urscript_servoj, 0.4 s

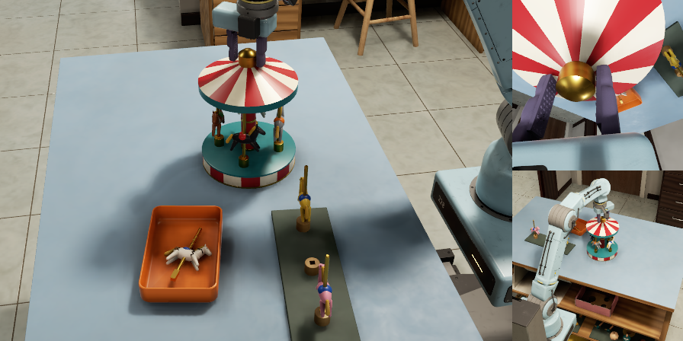R joints 12 23 4 77 -31 96 -91, 573 -82 1047, -1 1 -100, -81 58 1, 42. Torso joints 389. Camera 749 939 1622, -13 -77 -62, -99 17 0
servoj([0.2108, 0.4070, 0.0780, 1.3398, -0.5375, 1.6838, -1.5948])
rq_move(105)
set_torso([0.389])

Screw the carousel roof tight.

servoj([0.2645, 0.4089, 0.1411, 1.3392, -0.5620, 1.6775, -1.9344])
